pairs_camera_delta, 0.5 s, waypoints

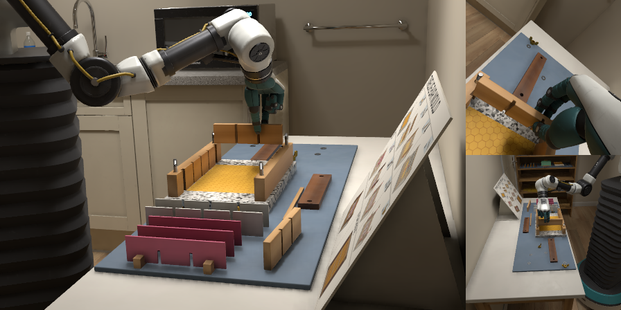R 57 -63 1345, 4 96 28, 26 -28 93, 6, tips 15 37 124, 24 58 125, 6 58 125, -11 42 56, -22 42 51. Base. Camera 387, -4 -97 -24

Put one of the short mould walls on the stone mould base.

position x=+0 y=+6 z=+3 rotation rx=+0.0 ry=+0.0 rz=+0.1 grip=-6 thumb thumb_x=+3 thumb_y=+23 thumb_z=-10 index index_x=-2 index_y=-12 index_z=-5 middle middle_x=-1 middle_y=-12 middle_z=-6 ring ring_x=+0 ring_y=+0 ring_z=+0 little little_x=+1 little_y=-1 little_z=+1 | base forward=+0 left=+0 turn_left=+0.0
